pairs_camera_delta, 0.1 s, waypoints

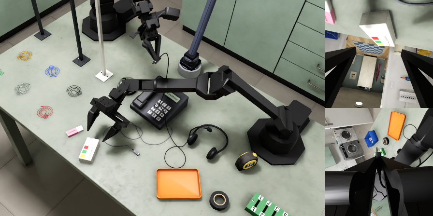R -17 -159 1115, 30 95 1, -20 5 98, 6. L -230 91 1247, -55 83 11, 80 56 -21, 66. Camera 1125, 6 -61 -79

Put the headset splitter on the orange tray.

R: position x=+0 y=+0 z=+1 rotation rx=+0.6 ry=-0.3 rz=+0.8 grip=-4 | L: position x=-2 y=+1 z=+1 rotation rx=+0.0 ry=-0.7 rz=+0.1 grip=-1
